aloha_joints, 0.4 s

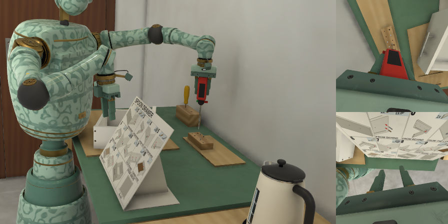R joints 73 51 -59 131 131 -133 -113, 383 -202 232, 9 4 -99, 82 -57 5, 41. L joints 112 26 -113 56 -102 102 -85, 617 252 260, 0 2 -100, -99 -17 0, 42. Torso joints 342. Base. Camera 983 -1380 644, -29 91 -28, 94 32 7
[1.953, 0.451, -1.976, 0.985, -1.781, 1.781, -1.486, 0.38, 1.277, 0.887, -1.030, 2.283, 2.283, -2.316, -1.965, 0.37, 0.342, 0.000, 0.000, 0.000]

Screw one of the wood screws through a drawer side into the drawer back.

[1.955, 0.451, -1.976, 0.987, -1.782, 1.782, -1.485, 0.29, 1.299, 0.885, -1.053, 2.330, 2.301, -2.310, -1.922, 0.37, 0.342, 0.000, 0.000, 0.000]
